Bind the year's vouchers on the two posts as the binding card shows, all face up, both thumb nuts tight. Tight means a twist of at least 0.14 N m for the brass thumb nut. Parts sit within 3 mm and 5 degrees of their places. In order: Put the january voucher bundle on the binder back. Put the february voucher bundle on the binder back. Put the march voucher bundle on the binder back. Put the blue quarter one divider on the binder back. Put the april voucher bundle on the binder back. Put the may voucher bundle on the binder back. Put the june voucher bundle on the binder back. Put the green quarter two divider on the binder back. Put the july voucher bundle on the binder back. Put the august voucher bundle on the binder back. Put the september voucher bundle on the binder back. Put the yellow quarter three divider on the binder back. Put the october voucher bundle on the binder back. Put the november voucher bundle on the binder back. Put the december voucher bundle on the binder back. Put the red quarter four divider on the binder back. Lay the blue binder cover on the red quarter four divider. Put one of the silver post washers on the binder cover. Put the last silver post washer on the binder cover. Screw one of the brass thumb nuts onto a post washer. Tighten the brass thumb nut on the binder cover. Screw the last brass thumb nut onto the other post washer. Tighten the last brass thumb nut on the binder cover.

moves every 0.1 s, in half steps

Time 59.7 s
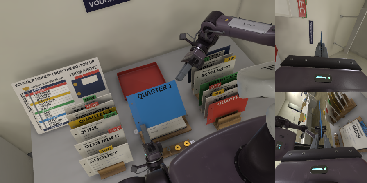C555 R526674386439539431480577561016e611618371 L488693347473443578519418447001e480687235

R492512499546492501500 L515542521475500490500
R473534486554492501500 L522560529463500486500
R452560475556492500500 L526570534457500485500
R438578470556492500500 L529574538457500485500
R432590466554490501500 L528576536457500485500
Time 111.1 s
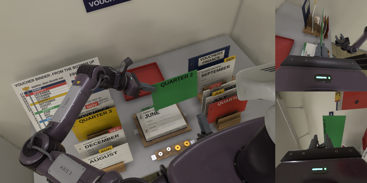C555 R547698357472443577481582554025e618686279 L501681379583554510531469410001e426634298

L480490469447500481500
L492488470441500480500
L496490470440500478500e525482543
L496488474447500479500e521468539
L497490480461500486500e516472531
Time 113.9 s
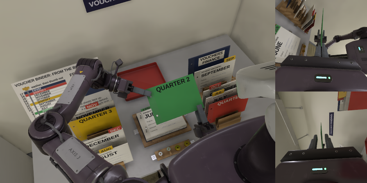C555 R544692366473443577482582554025e619686283 L498678371593533483519418446001e432627308

hold
hold
hold
L504498498
L504498498500500500515
hold
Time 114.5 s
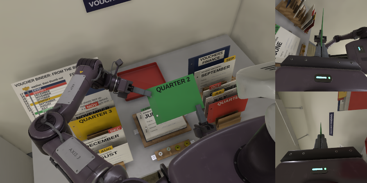C555 R544692366473443578482582554001e619686283 L498678371593533482518418445001e432627309

hold
hold
hold
hold
L500498498
L492494499
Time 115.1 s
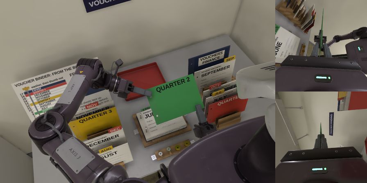C555 R544692366473443577482582554001e619686283 L498678371593533482518418446016e432627309

L482490501500500502500
L466486504504500504500
R502500500 L458482505509502509500e498452506
R500510502494500498500 L464484502519508521500e498440498
R496522504488500497500 L480492499530512534500e491448491
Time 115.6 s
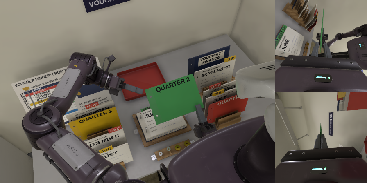C555 R544693366473445579482583553001e619686283 L489674373589542483524424439016e431617309

R491540511475500492500 L492512495537514544500
R485558517465500488500 L495534490541514547500
R481570521459500487500 L497554490543516547500
R479576521455500485500 L497566488543516547500e480500473
R481576519457500485500 L495570488543516547500e482508475
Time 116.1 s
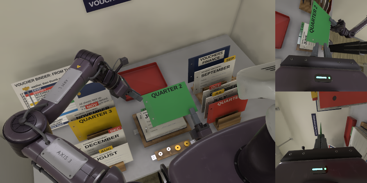C555 R539710371468476592492597523001e621686283 L487685371561579496537468413016e426611301

R485570515461500486500 L495568490541514545500
R491560511471500490500 L497570492530510534500
R494548504484498495500 L500570494519506521500
R498530502 L500554498509502511500
R502516500498500500500 L502536498
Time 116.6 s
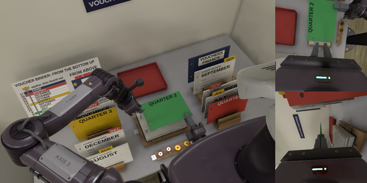C555 R536725374467499594500600501001e619686284 L486704370539591513533500406016e424616299

R502506500 L502516500
L502506498
R502498498500500500500
hold
hold
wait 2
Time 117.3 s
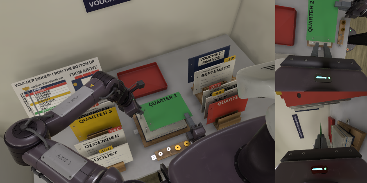C555 R537726374467500594500600500001e619686284 L486706370538591513533500406016e424617299

R496500496 L514498501502500496500
R488504493 L530498502502500494500
R479506491 L555498507501500488500
R475508490498500500500 L579498511501500482500
R481510491 L591500512501498478500
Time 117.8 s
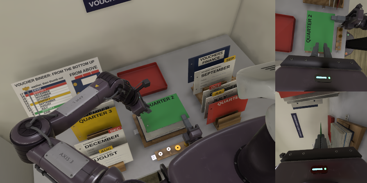C555 R532727372467501594500600499001e615687283 L497706371546587514533497406016e426620302

R492510495500500500500 L597500514501498478500
R500508498 L597498514503498478500
R500508498502500496500 L599496514502498476500e526530528
R500512498505500488500 L597498514502498476500
R500512498507500480500 L595498514500498476500
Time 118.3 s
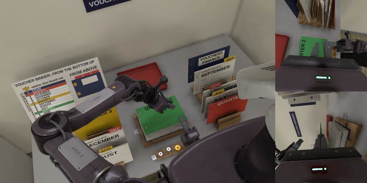C555 R531730372467501594505600501001e612688283 L524706375564575515534491406016e433629310

R498510498507500480500 L595498514500498476500
R500508498507500486500 L595498514503498478500
R500502498504500494500 L591498512503496478500
L583496511503496480500
L559498506501498486500
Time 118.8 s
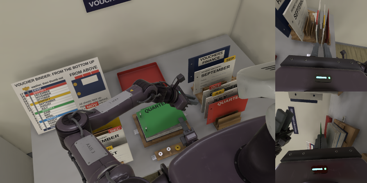C555 R530732372467501594516599505001e611689284 L549706379578560517533484407016e443640316

L534498504501500492500
R500500498 L516498501502500496500
hold
L500498498
hold
hold
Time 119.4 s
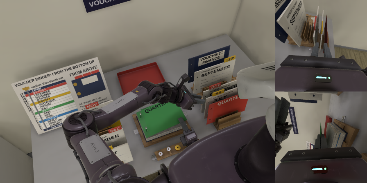C555 R530732372467501594516599505001e611689284 L554706380580557518532483407016e446642317

hold
hold
L498500498
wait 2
L500498498
hold
R502498498500500500540 L502498498
R502498498500500500540 L510504499
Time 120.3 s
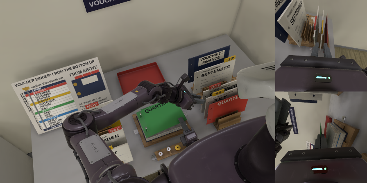C555 R530732372467501594516599504001e611689284 L554706380580557518533483407016e446642317

R500498498502500500540 L520510503
R500500498502500500540 L532520506
R500500498500500500540 L540526505500500498500
R502498500500500500540 L536522504
L524514502500500500484
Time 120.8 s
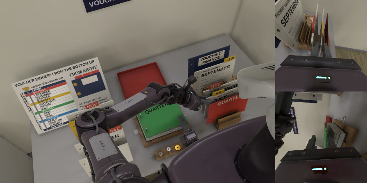C555 R531732372467501594516599505041e611689284 L562711382581556518532483407016e453646320

R500498498 L510506501
hold
hold
hold
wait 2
L496490498
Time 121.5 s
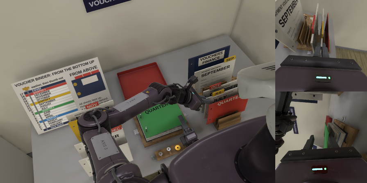C555 R530732372467501594516599505049e611689285 L563712382581556517532483407005e455646321

L492476499
L480452499
L464430498
L443410494
R500498496 L427402489
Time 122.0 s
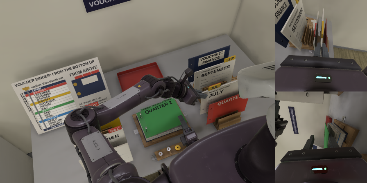C555 R531732372467501594516599505049e611689285 L555698382580557517532483407005e446638318

R503498490 L409418480
R507498480 L394442471
R512496463 L381464462
R519490453502500502500 L375476456
R527474452513500509500 L377484456498500498500
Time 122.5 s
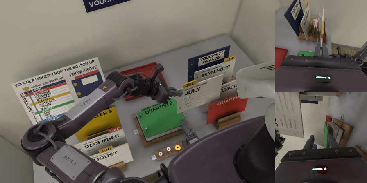C555 R533731365467500594516599505049e614687281 L525683374581557518533483407005e426628300

R533454458523498517476 L387486459492500497500e459474426
R538438469536496526500 L410488474475500492500e480478467
R545430481546496533500 L439490490461500484500e498488506
R545426487550496533500 L462490502449500481500
R539422489546496531500e467502478 L474490508441500480500
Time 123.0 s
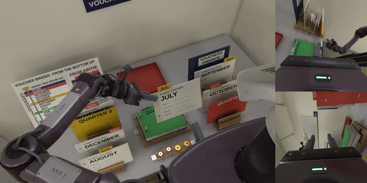C555 R543715357469461586493592539036e614686276 L502680369586551503529455416005e422624293

R528424494534496524500e487498483 L481488511440500478500
R518428499521498515500e512496499 L482488507445500480500
R510444503e521496509 L488488505459500485500
R504466502504500502500 L496492504475500492500
R500484500 L500496500488500497500
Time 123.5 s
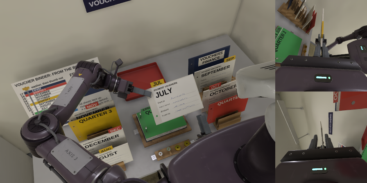C555 R547699357473443577481582554025e616685275 L498678371593534483519420444005e430623306

R500492500 L500496498494500498500
L500498498498500498500
hold
hold
hold
hold
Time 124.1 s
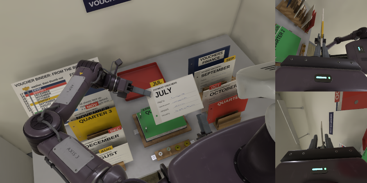C555 R547698357473442577481582554025e617685275 L497677372593533482519418446005e430623307

L504498496
L506498496
hold
hold
hold
R500494506
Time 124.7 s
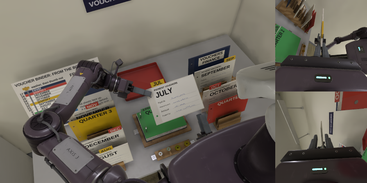C555 R547698357473442577481582554025e617685275 L498678371593533482519418446005e430623307

R497488514
R492480527
R490474533
R492478529
R495486518498500500475
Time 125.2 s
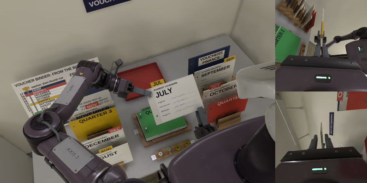C555 R545693364473442577481582554025e618686281 L498678371593533482519418446005e430623307

R498492506
hold
hold
hold
hold
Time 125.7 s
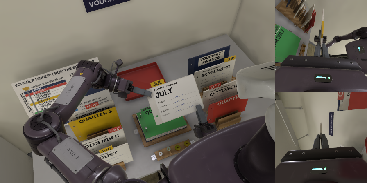C555 R544692365473443578481582554004e619686281 L498677371593533482519418446005e430623307

hold
hold
L502498498500500500514
L502498498500500500511
hold
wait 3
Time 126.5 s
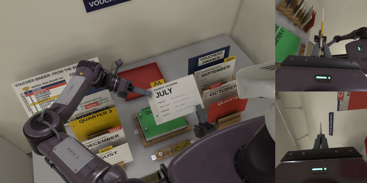C555 R544692365473443578481582554004e619686281 L498677371593533482518418446016e430623307

L500498498
L492494499
L482490501
L466486504504500504500
R502500500 L458482507509502509500
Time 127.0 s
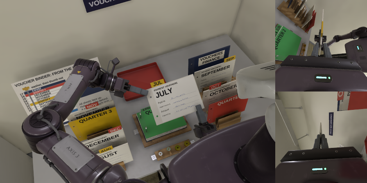C555 R544692365473443578481582554004e619686281 L493676372593534483519419445016e430620308

R498508502496500498500 L464484504519506523500
R494520506488500497500 L480492499530512534500
R491540513475500492500 L492514495539514542500
R487560517465500488500 L497536490541516547500
R483570519459500487500 L497554488543516549500
